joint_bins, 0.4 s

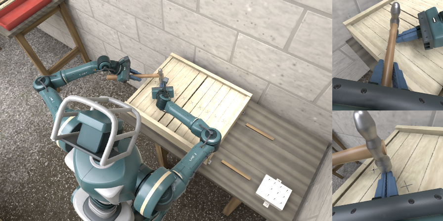R joints 82 8 -97 89 -151 45 69, 550 157 138, 65 56 -52, 65 -76 -2, 1. L joints 68 78 -66 114 -83 49 -28, 495 269 188, 52 -51 -69, -80 -57 -18, 20. Torso joints 259. Base. Camera -81 -406 1287, 38 34 -86, 60 -80 -5

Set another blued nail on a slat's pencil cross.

128 128 128 128 128 128 128 12 132 127 132 124 135 135 126 0 128 128 128 128
